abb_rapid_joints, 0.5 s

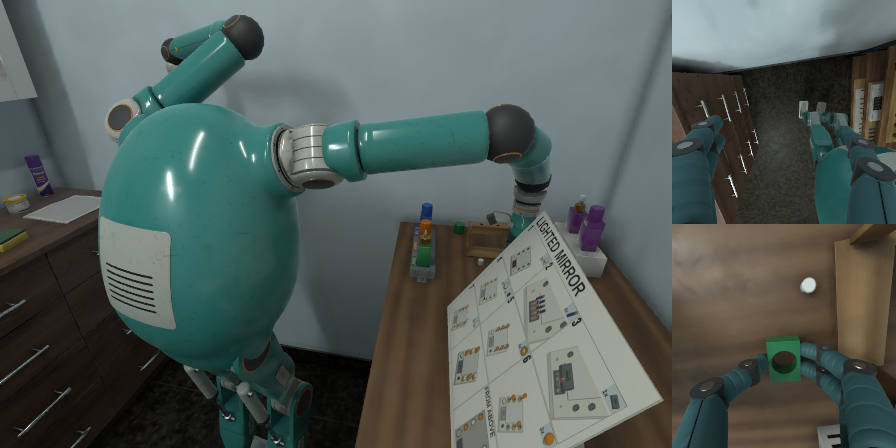R joints 70 97 -92 77 112 -58 -15, 377 -621 37, 0 0 -100, 100 8 0, 29, tips 0 -23 145, 12 23 146, -12 23 146. L joints 153 -9 115 132 -126 -82 7, 283 329 319, 0 0 -100, 0 -100 0, 126, tips 0 75 145, 12 -74 147, -12 -74 147. Torso joints 468. Base. Camera -533 -555 559, 80 39 -45, 43 -90 -3
T_ROB_R: MoveAbsJ [69.8,97.4,-92.0,77.3,112.3,-58.4,-15.3], vmax, fine, tool0;
T_ROB_R: g_MoveTo 29.0;
T_ROB_R: Set_thumb [0.0,-23.0,145.0];
T_ROB_R: Set_index [11.5,23.0,146.3];
T_ROB_R: Set_middle [-11.5,23.3,146.0];
T_ROB_L: MoveAbsJ [153.5,-9.4,115.0,131.8,-126.2,-81.7,7.1], vmax, fine, tool0;
T_ROB_L: g_MoveTo 126.1;
T_ROB_L: Set_thumb [0.0,75.1,145.5];
T_ROB_L: Set_index [11.5,-74.1,146.5];
T_ROB_L: Set_middle [-11.5,-74.1,146.5];
Set_torso [468.4];
Set_base [0.0,0.0,0.0];

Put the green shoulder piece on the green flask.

T_ROB_R: MoveAbsJ [77.4,109.1,-86.1,101.8,104.4,-67.0,34.2], vmax, fine, tool0;
T_ROB_R: g_MoveTo 14.1;
T_ROB_R: Set_thumb [0.0,-11.0,140.9];
T_ROB_R: Set_index [11.5,13.3,143.6];
T_ROB_R: Set_middle [-11.5,14.2,143.4];
Set_base [0.0,-0.1,0.0];
